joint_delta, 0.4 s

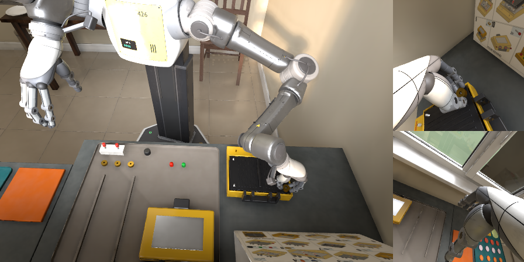R joints 106 40 -67 98 -104 94 -100, 561 38 442, 0 0 -100, 100 0 0, 104, tips 9 -10 133, 25 112 135, 7 113 135, -11 113 131. L joints -6 71 -15 112 36 -102 128, 399 655 67, 0 0 -100, 25 -97 0, 19, tips 15 -32 135, 26 -67 136, 7 -66 136, -11 -44 72. Torso joints 723. Base. Camera 856 467 836, -61 -20 -77, -30 95 0

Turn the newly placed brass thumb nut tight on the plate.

L494504499503496513488481t505459482i497518493m499518490r500500496 B500500500
